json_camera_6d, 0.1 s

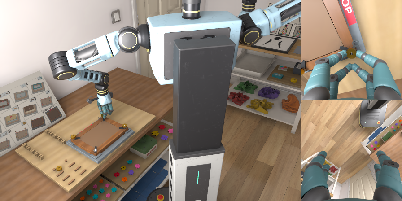R 481 -331 1340, 4 84 55, -99 11 -10, 112, tips 19 -66 131, 19 66 131, -19 66 131, -19 -66 131. L -243 72 1417, 4 83 55, -52 -45 72, 17, tips 19 16 130, 19 -17 131, -19 -4 131, -19 6 131. Base. Camera 904, -4 -83 -55
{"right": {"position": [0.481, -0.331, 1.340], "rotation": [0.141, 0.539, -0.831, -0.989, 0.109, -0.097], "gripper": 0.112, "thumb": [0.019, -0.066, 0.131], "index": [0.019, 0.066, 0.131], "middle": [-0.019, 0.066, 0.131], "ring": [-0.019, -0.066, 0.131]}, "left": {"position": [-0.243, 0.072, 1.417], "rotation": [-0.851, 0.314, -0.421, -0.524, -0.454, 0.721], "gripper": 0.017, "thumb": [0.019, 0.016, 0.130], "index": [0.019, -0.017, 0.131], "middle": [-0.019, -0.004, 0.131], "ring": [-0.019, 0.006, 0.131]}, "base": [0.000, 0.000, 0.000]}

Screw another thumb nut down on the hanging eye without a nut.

{"right": {"position": [0.481, -0.331, 1.340], "rotation": [0.141, 0.539, -0.830, -0.989, 0.109, -0.097], "gripper": 0.112, "thumb": [0.019, -0.066, 0.131], "index": [0.019, 0.066, 0.131], "middle": [-0.019, 0.066, 0.131], "ring": [-0.019, -0.066, 0.131]}, "left": {"position": [-0.240, 0.075, 1.412], "rotation": [-0.972, 0.156, -0.173, -0.230, -0.529, 0.817], "gripper": 0.002, "thumb": [0.018, 0.000, 0.124], "index": [0.019, 0.008, 0.119], "middle": [-0.019, 0.021, 0.115], "ring": [-0.019, -0.016, 0.117]}, "base": [0.000, 0.000, 0.000]}
